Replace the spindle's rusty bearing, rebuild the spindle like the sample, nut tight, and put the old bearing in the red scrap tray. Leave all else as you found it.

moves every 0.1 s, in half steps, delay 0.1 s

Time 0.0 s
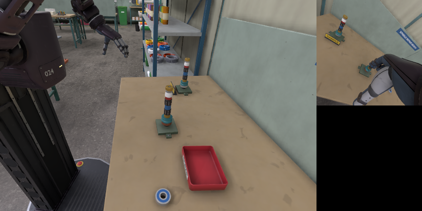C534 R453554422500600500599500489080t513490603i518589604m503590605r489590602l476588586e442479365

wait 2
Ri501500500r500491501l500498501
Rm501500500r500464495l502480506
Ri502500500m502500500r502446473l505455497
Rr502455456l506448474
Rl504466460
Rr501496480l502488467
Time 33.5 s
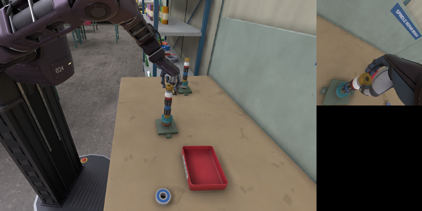C534 R512575391500600500591500459031t512517604i520560606m505561605r492533555l482533550e466501342

R497500503499614501500t501499500i500494500m500495500e491490621
R497500503497588500500t501499500i500494500m500495500e482486604
R497498503499554499500i500499500m500495500e484490569
R496498502500510500500t500504499i500496499m500498499
R497498500500470500500t501511498i499493498m500496498r500501499l501500498e504498469
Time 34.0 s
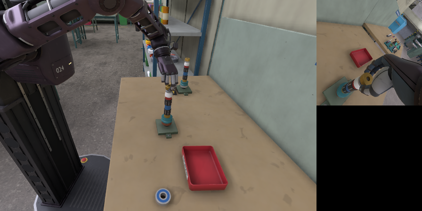C534 R512576391500600500540499408027t513517605i520556606m505556606r492533555l482533550e464500366

R497500500500426500500t501516496i499490497m500493497r500500497e515508417
R499498501500396500500t501513497e513504393
R499498501501384501500t500511498i499492498m500495498r500500498l501500498
R497498503501382501500t501512497i498491497m500495498r500500498e498514383
R497498503500380500500t501514497m500494498r500500498l500500498e499546370
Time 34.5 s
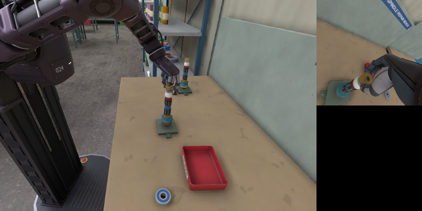C534 R512576391500600500591500459023t513520604i521555606m505555605r492534552l483533548e466500348

R497498500500380500500t501515496i498490497m500493497r500500498l500500498
R497498500500384500500r500500498
R496498502500392500500r500500498l500500498
R497498500501400501500
R497498500501410501500
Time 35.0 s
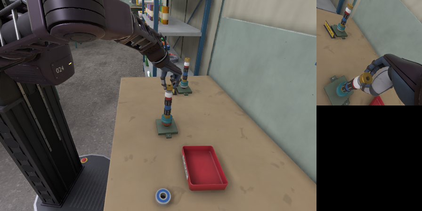C534 R511576391500600499584501555022t513521604i520556606m505556605r492533550l482533545e464508323

R499498501500416500500t500513497i498488497r500501499l500501499e505570470
R500498500500412500500
R499498499501406501500
R499498499501396501500
R499500499500386503500i499488496r500501499l500501499
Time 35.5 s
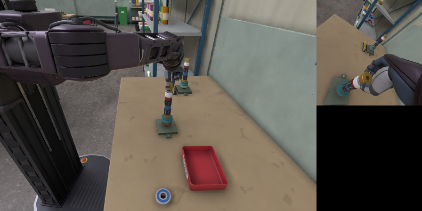C534 R511575391501600499521501598022t513521604i520557606m505556605r492534548l482534544e465524318

R497500500500400503500
R497498500501428501500t499512497
R497498500500470500500t500506499i499494499m500497499
R499498499499508499500t501500500i499501500m500501500r500499501l500499501
R499498499497552500500t501498500i499503500m500503500
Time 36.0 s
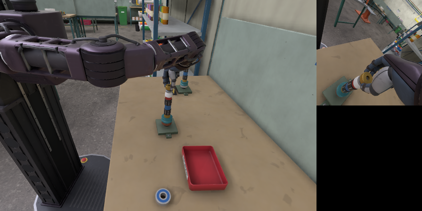C534 R511575392500600500462500592023t513521604i521557606m505556605r492535548l482535543e471533331

R500500500499590501500t501496500i499505500m500504500
R499500501500610500500t501491500i499510499m500508500r500500502l500500501e467394441
R497498503501608499500t500494500m500508500r500500502l501498502e469358472
R497496500500600500500i500505499m500504500r500501504l501499505e469354507
R496498504503580500500t499499500i500499500r500500503
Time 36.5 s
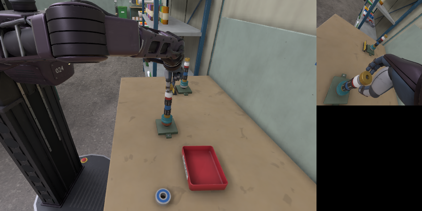C534 R512576391501600499537501593040t513514604i520567605m505566605r492534550l482533545e465517320

R499498501503564500500l500500503
R499500501500556500500r500500502
R497498500500554500500l500500501e477410595
R496498502499558501500e484448566
R497500503501566501500r499500502e502498515
